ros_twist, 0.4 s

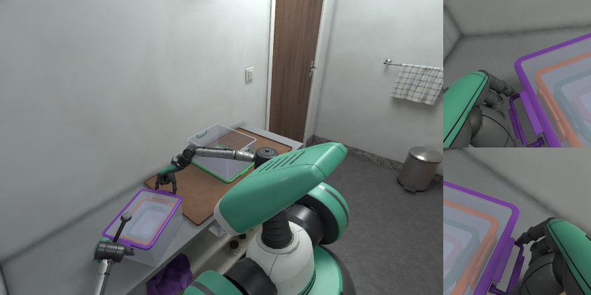R 670 -36 123, -18 38 -91, 91 42 -1, 54, tips 16 0 125, 15 95 127, 7 44 65, -10 41 58, -22 41 53. L 534 250 123, 18 -39 -90, -90 -43 1, 54, tips 16 0 125, 15 -96 127, 6 -44 65, -10 -41 58, -21 -41 52. Base. Camera -121 344 866, 61 -58 -54, -71 -70 -6

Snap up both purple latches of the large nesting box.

right_twist: {linear: {x: -0.001, y: -0.003, z: 0.013}, angular: {x: 0.00, y: 0.00, z: 0.00}}
right_gripper: {position: 0.039}
right_thumb: {thumb_x: 0.000, thumb_y: 0.000, thumb_z: 0.000}
right_index: {index_x: 0.000, index_y: 0.000, index_z: 0.000}
right_middle: {middle_x: 0.000, middle_y: 0.000, middle_z: 0.000}
right_ring: {ring_x: -0.002, ring_y: 0.002, ring_z: -0.002}
right_little: {little_x: 0.000, little_y: 0.000, little_z: 0.000}
left_twist: {linear: {x: 0.000, y: 0.002, z: 0.010}, angular: {x: 0.00, y: 0.00, z: 0.00}}
left_gripper: {position: 0.040}
left_thumb: {thumb_x: -0.002, thumb_y: -0.001, thumb_z: -0.001}
left_index: {index_x: 0.000, index_y: 0.000, index_z: 0.000}
left_middle: {middle_x: 0.000, middle_y: 0.000, middle_z: 0.000}
left_ring: {ring_x: 0.000, ring_y: 0.000, ring_z: 0.000}
left_little: {little_x: 0.000, little_y: 0.000, little_z: 0.000}
cmd_vel: {linear: {x: 0.000, y: 0.000}, angular: {z: 0.000}}
